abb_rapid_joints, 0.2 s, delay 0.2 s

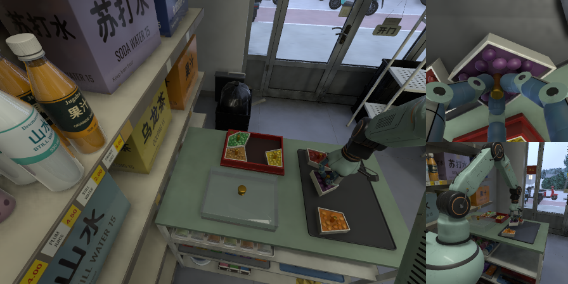R joints 14 35 98 8 36 -136, 516 -116 86, 8 3 -100, -44 90 -1, 8, tips 0 -12 146, 11 6 146, -10 6 146. Torso joints 294. Base. Camera 48 224 724, 65 13 -75, 19 -98 0
MoveAbsJ [13.7,35.3,98.0,7.6,36.4,-135.7], vmax, fine, tool0;
g_MoveTo 8.2;
Set_thumb [0.0,-12.2,146.3];
Set_index [10.9,6.2,146.3];
Set_middle [-10.1,5.7,146.5];
Set_torso [294.0];
Set_base [0.0,0.0,0.0];

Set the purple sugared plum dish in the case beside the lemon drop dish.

MoveAbsJ [5.5,37.4,84.3,3.4,47.6,-119.7], vmax, fine, tool0;
g_MoveTo 0.0;
Set_thumb [0.0,-5.4,143.2];
Set_index [1.0,1.0,141.1];
Set_middle [-0.1,0.7,141.3];
Set_base [-0.1,0.0,0.0];
